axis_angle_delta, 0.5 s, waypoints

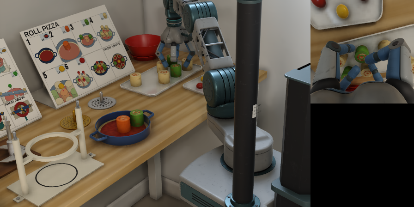R 667 -277 58, 0 -1 -100, 74 67 0, 59, tips 0 -39 157, 21 0 125, 0 39 157, -21 0 125. Camera -734 980 812, 70 -57 -44, -65 -76 -5

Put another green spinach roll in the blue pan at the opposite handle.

position: 0.0 0.0 -1.6; rotation: -0.10 -0.99 0.03 0.2; gripper: 5.9; thumb: 0.0 -0.1 0.0; index: 0.0 0.0 0.0; middle: 0.0 0.0 0.0; ring: 0.0 0.0 0.0
